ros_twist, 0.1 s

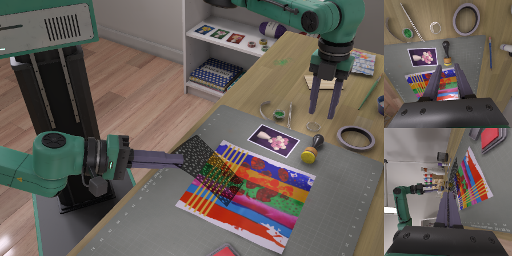R 454 191 142, 18 95 -27, -5 -26 -96, 2. L 422 561 135, 10 -2 -100, 81 58 7, 32. Camera 957 21 679, -71 29 -65, 38 93 0

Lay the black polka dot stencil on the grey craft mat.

right_twist: {linear: {x: 0.021, y: 0.121, z: -0.090}, angular: {x: -0.33, y: 0.05, z: 0.03}}
right_gripper: {position: 0.000}
left_twist: {linear: {x: 0.001, y: 0.004, z: -0.001}, angular: {x: 0.00, y: 0.00, z: 0.00}}
left_gripper: {position: 0.032}
